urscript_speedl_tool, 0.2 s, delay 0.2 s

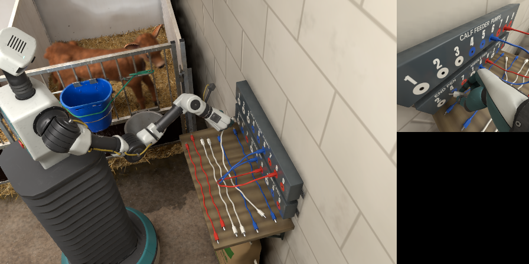R 77 1187 1141, 40 75 53, 70 13 -71, 2, tips 15 35 124, 16 58 126, 7 45 62, -10 43 55, -22 42 50. Base. Camera 1350, -4 74 67, 100 5 0

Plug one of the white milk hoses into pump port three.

speedl(in_tool([0.011, 0.054, -0.100, -0.40, 0.04, 0.59]), a=5)
rq_move(255)
set_thumb([0.000, 0.000, 0.000])
set_index([0.000, 0.000, 0.000])
set_middle([0.000, 0.000, 0.000])
set_ring([0.000, 0.000, 0.000])
set_little([0.000, 0.000, 0.000])
set_base([0.000, 0.000, 0.00])
